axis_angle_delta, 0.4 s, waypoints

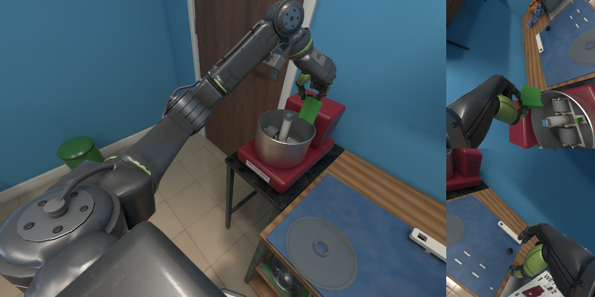R 373 -340 332, 0 0 -100, 100 -2 0, 61, tips 15 9 124, 24 85 125, 6 85 126, -10 40 66, -22 39 60. L 616 163 347, 33 6 -94, -21 98 -1, 7, tips 15 -31 124, 16 -60 125, 7 -45 62, -10 -43 56, -22 -42 51. Base. Head 39 45. Camera 87 57 626, 55 44 -71, 62 -78 0

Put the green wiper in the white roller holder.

right position: 0.0 -0.6 -0.2; rotation: 0.99 0.02 -0.14 0.3; gripper: 6.1; thumb: 0.0 0.0 0.0; index: 0.0 0.0 0.0; middle: 0.0 0.0 0.0; ring: 0.0 0.0 -0.1; little: 0.0 0.0 0.0
left position: 0.0 -0.6 0.1; rotation: 1.00 -0.08 0.00 0.3; gripper: 0.0; thumb: 0.2 -1.9 -0.6; index: 0.3 1.8 -0.7; middle: 0.0 0.0 0.0; ring: -0.1 0.0 0.1; little: 0.0 0.0 0.0
base: 0.0 0.8 0.6
